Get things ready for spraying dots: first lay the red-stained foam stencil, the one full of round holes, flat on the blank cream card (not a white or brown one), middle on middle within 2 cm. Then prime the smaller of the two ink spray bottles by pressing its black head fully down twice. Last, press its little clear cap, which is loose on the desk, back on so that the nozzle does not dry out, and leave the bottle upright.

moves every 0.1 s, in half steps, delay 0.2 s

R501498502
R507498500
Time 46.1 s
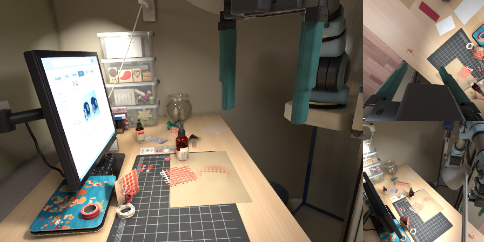C518 R521519311500600499433501574080e570436383

R519496497500502500500
R542498494500504500500
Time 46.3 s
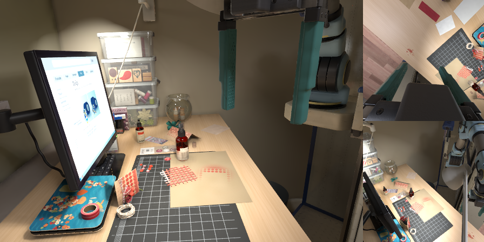C518 R521519311500600499433501574080e570436383

R566500494500504500500e521484517
R582512508500506500500e529478526
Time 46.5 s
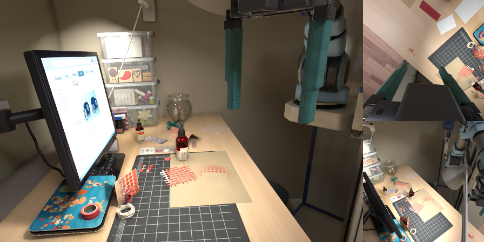C518 R523519310500600499434501575080e571436383

R585528530500508500500e533476536
R578544549500508500500e532476541
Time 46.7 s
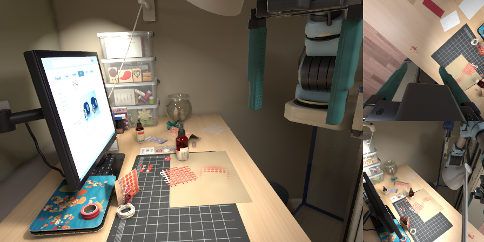C518 R531520310500600499435500576080e574434385

R561554563500508500500e529478541
R545560571500508500500
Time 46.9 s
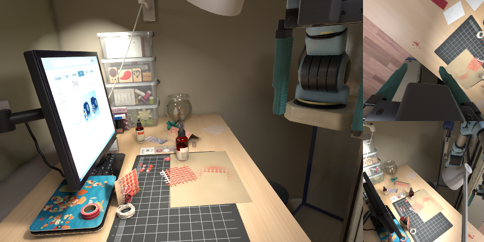C518 R541524313500600500437500578080e578431388

R532564577502508499500
R518564582502508499500
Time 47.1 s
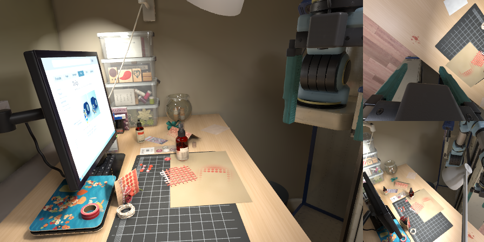C518 R547530320500600500440500580080e581429393

R509564583500508500500
R501564584500508500500
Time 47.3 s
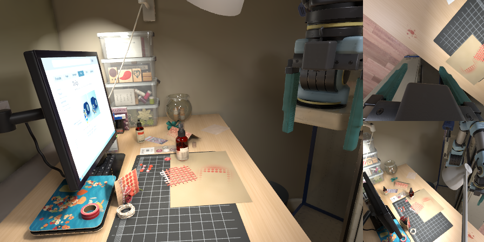C518 R549538329500600500442500582080e584427396

R491562583502508499500
R479558584502506499500
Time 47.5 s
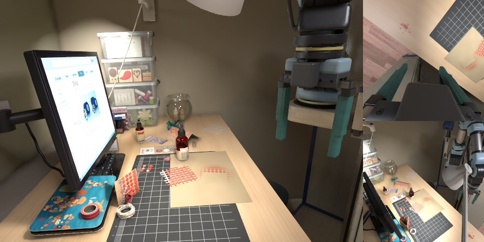C518 R550545338499600500445500583080e585426399

R468556582500506500500
R455552580501508502500
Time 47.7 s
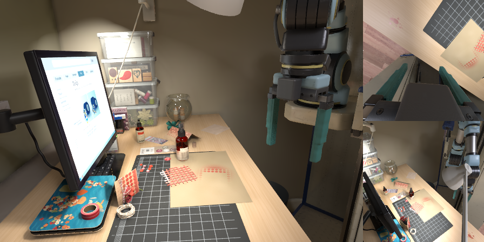C518 R549552347500600500447500585080e584426401

R443544574501508502500
R433538569501508502500
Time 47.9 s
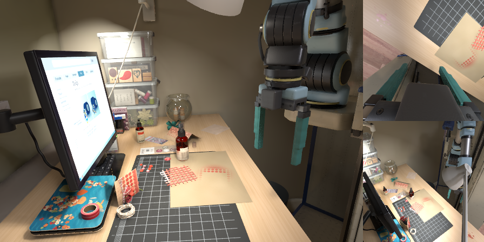C518 R545558356500600500449500586080e582426401

R425534564500508500500
R420530560502508499500
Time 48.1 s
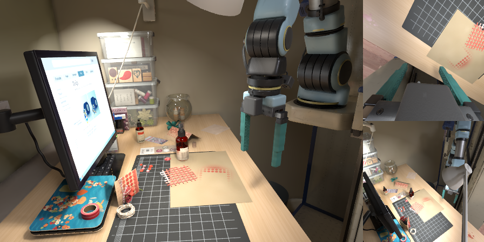C518 R538563363499600501452499588080e578427402

R416528558503508501500
R415530557501508502500
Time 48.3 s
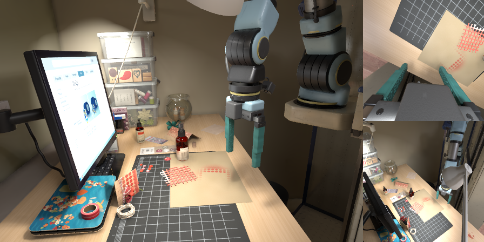C518 R532565368500600500454499589080e572429402

R418530557501508502500
R420532560501508502500
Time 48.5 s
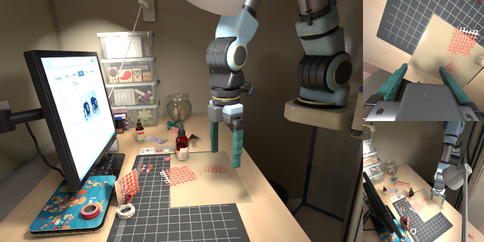C518 R520570376500600501457499590080e565432403

R423534561501508502500
R429536559501508502500
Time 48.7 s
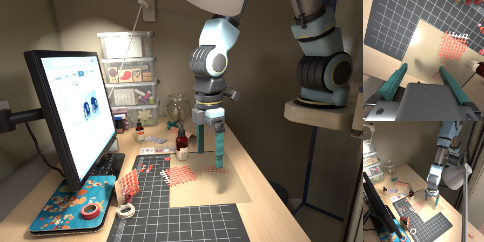C518 R511573383500600502460498592080e558435405

R436536555501506502500
R452528544500504500500
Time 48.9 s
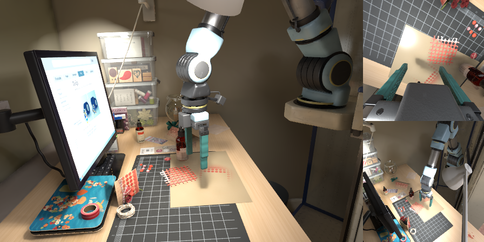C518 R503577389500600502463498593080e552438407

R469518530500504500500
R484508516
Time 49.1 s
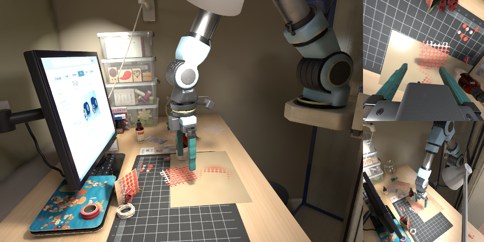C518 R496581395500600502465498594080e546442409

hold
hold
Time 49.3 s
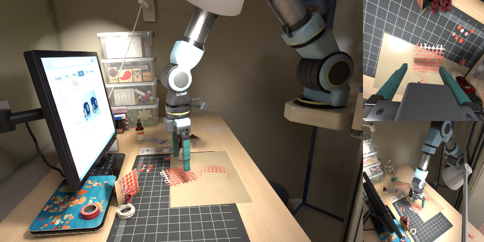C518 R494583398500600502466498594080e542445411

hold
hold
hold
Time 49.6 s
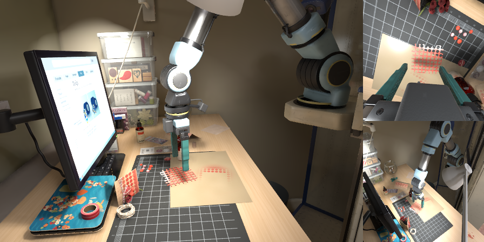C518 R493583398500600502466498594080e542445411

R500496500
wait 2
R503500501
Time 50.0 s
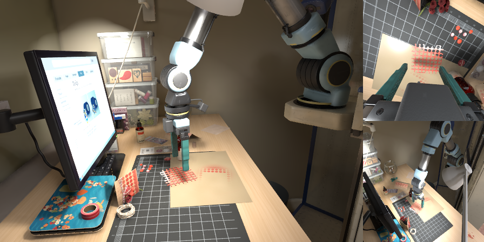C518 R493583398500600502466498594080e542445411

R502512499
R498524497
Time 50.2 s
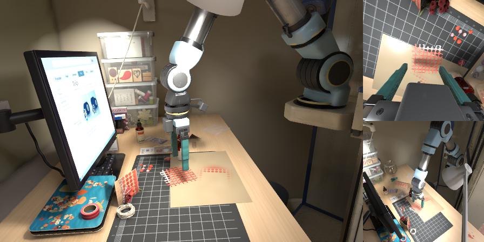C518 R493582398500600502466498594080e542445411

R495538496
R496544498498498501500
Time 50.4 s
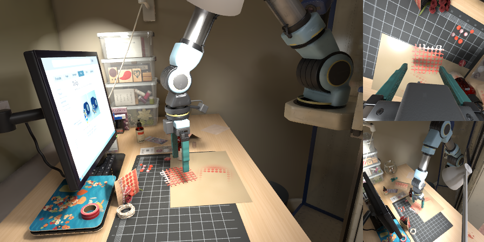C518 R493584398500600502466498594080e541445410

R499538498
R502524499
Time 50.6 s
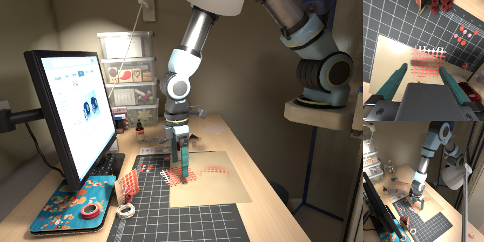C518 R492589397500600502466498594080e539448409

R502518499
R500514500
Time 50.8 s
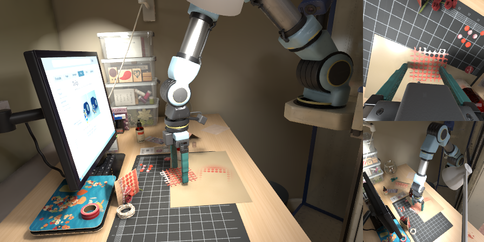C518 R492593397499600502465498594080e536451409

R500508500
hold
